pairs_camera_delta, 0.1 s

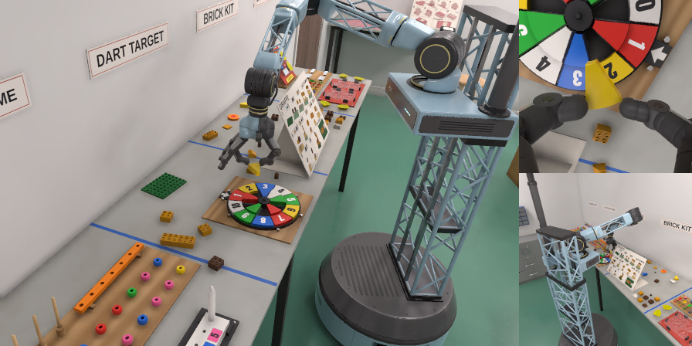R -19 -31 1396, -8 87 49, -100 -7 -5, 31, tips 0 -30 158, 30 105 171, 0 24 160, -30 107 171. Base. Camera 826, 6 -85 -53

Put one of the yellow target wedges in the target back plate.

position x=+1 y=+43 z=-2 rotation rx=+0.3 ry=-9.4 rz=-5.6 grip=-15 thumb thumb_x=+0 thumb_y=+3 thumb_z=-1 index index_x=+0 index_y=+1 index_z=+0 middle middle_x=+0 middle_y=-4 middle_z=-2 ring ring_x=+0 ring_y=+0 ring_z=+0
